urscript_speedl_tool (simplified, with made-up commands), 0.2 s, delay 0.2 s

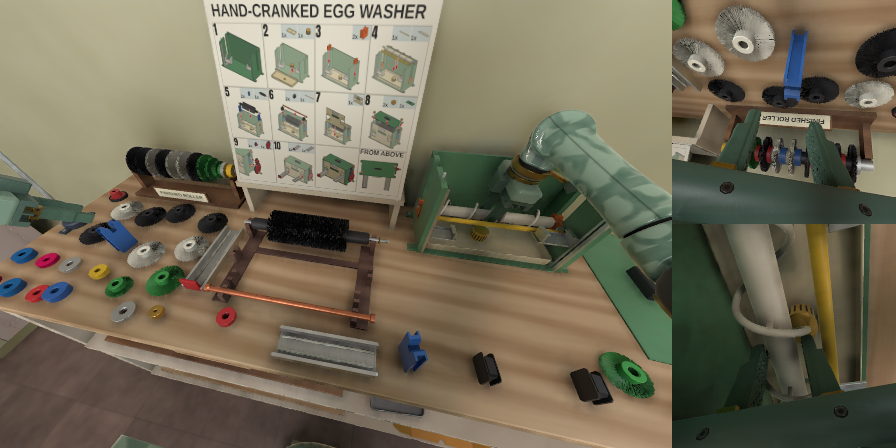R 382 379 417, -8 99 11, -19 9 -98, 33. L -547 321 354, 33 77 55, -86 0 51, 45. Base. Head 11 45. Camera 456, 0 71 71, 100 0 0

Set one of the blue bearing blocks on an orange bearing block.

right: speedl(in_tool([-0.005, 0.000, -0.068, 0.00, 0.00, 0.00]), a=5)
right: rq_move(177)
left: speedl(in_tool([0.000, 0.000, 0.000, 0.00, 0.00, 0.00]), a=5)
left: rq_move(151)
set_base([0.000, 0.000, 0.00])
set_head([0.00, 0.00])
